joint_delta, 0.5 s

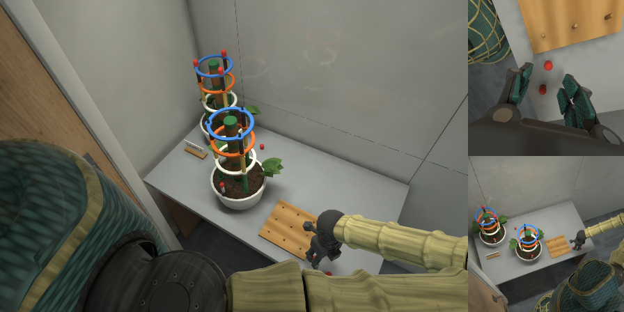R joints 93 71 37 124 -123 -50 18, 434 -401 76, 0 0 -100, 73 -68 0, 58. Torso joints 808. Base. Camera 37 -346 1051, 56 30 -77, 37 -93 -10

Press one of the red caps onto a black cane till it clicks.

R497499499499492504504500 B500500500
